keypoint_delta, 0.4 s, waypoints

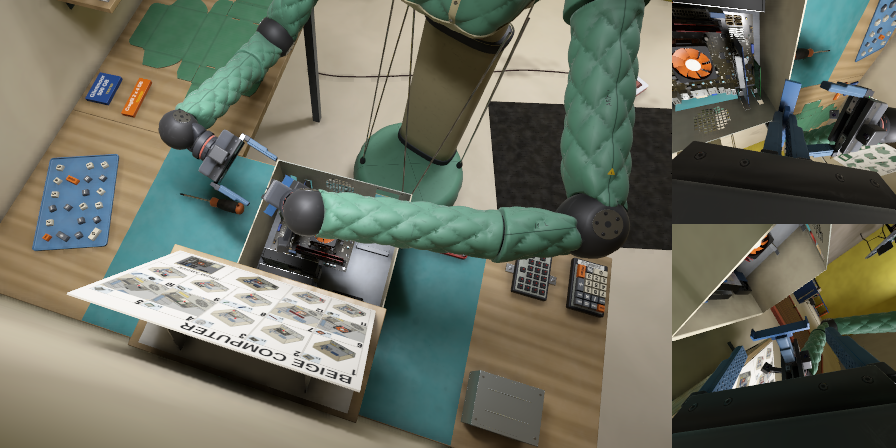R -187 863 444, 84 25 -47, 53 -30 79, 110. L -134 868 402, -36 78 51, -78 -55 29, 7. Base. Camera 1138, -1 93 36, 100 1 0

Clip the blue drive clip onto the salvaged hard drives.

R494499503500499500499499500 L467543461561560409558537412 B500500500
